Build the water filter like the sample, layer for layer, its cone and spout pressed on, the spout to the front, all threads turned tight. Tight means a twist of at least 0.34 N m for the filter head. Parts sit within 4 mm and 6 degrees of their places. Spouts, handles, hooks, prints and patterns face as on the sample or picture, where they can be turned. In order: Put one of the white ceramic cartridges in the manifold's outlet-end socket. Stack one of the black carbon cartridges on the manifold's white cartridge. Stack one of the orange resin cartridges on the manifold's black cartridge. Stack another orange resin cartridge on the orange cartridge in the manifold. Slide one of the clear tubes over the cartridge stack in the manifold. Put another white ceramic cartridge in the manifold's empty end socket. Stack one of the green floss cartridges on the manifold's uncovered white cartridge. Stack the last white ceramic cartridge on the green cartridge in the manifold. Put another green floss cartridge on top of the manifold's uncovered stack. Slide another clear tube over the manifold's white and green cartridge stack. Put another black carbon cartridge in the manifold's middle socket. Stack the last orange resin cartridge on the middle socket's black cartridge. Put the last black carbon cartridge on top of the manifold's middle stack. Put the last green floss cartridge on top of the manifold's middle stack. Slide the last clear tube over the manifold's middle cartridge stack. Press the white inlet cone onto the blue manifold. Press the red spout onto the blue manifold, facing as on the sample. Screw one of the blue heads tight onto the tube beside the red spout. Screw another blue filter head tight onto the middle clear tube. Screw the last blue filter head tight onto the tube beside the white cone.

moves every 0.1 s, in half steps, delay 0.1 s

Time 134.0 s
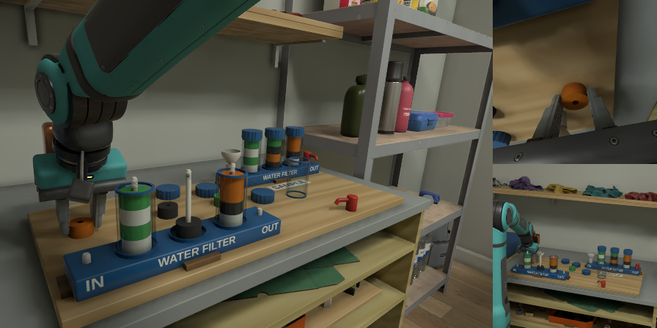C515 R437565366477593530421500439036

R507472498
R516444495
R540418491
R568402484
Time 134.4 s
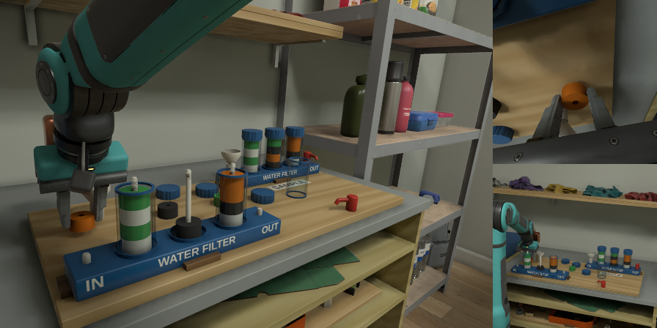C515 R439559365477593529421500439035

R591398480
R607402476
R614406474
R615410472
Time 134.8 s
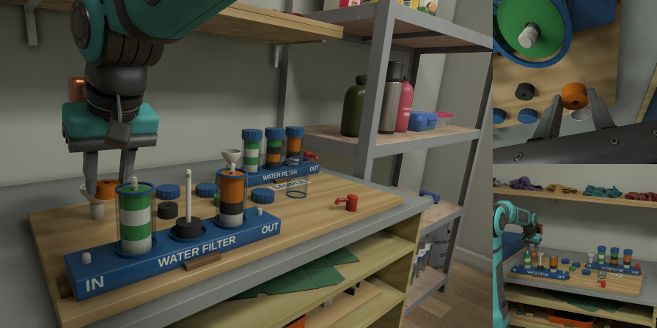C515 R452545363477593529421500439035

R618412472
R619420473
R615444472
R605470475
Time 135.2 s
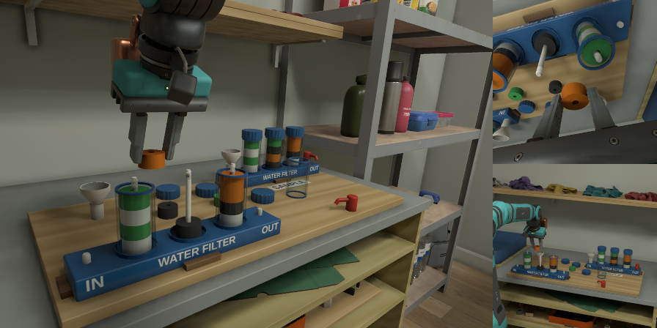C515 R472531358477593529421499439035

R575490482
hold
hold
hold
